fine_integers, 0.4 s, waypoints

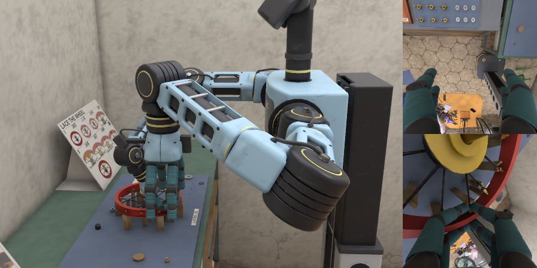R 403 -122 86, -47 -29 -83, -57 -62 54, 0, tips 19 -8 130, 19 8 130, -19 6 129, -19 -5 129. L 331 341 333, 0 0 -100, 0 -100 0, 112, tips 19 66 131, 19 -66 131, -19 -66 131, -19 66 131. Base. Camera 201 1058 683, 8 -95 -30, -100 -8 -2
40301,-12219,8602,24220,-10123,-4668,0,1873,-776,12957,1857,780,12989,-1857,614,12909,-1857,-539,12896,33135,34146,33312,31402,-1,-37,11170,1855,6610,13104,1857,-6607,13105,-1857,-6608,13104,-1857,6612,13103,0,0,0

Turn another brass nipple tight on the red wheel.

39864,-12802,8952,30457,-8511,-3747,36,1875,528,12314,1857,-1500,11742,-1857,-1303,11856,-1857,1341,11839,33118,34073,33360,31422,-3,-35,11170,1855,6611,13104,1857,-6607,13105,-1857,-6608,13104,-1857,6614,13101,-6,0,0
